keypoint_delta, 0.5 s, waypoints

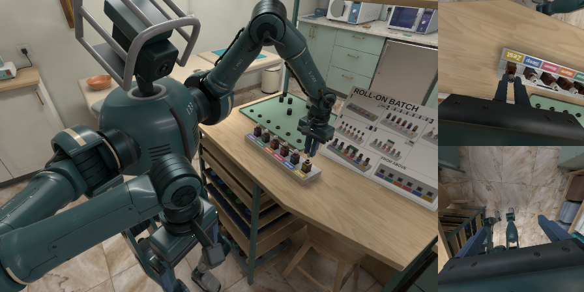R -70 454 251, 0 100 0, -64 0 -77, 110. L 305 564 706, -1 100 0, -58 0 81, 14. Base. Camera 685, -2 60 80, 100 4 0

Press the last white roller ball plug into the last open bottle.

R500500500 L500504499510501489491500511 B500500500
